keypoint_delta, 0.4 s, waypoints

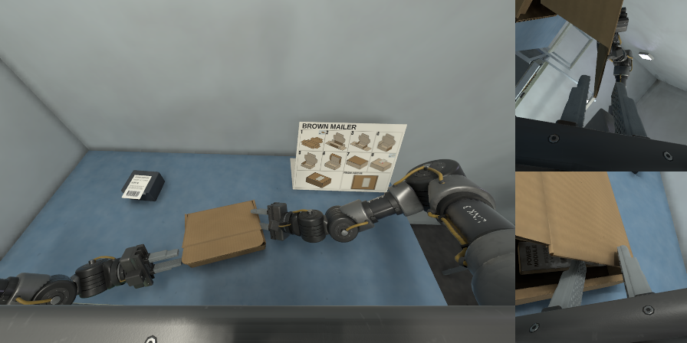R -8 644 296, -79 51 35, -11 -67 73, 37. L -230 582 146, 97 0 23, -11 -89 45, 26. Base. Head 0 52. Camera 752, 0 79 62, 100 0 0

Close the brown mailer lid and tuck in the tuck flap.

R500502501500497503501504497 L522500504499500501499500501 B500500500
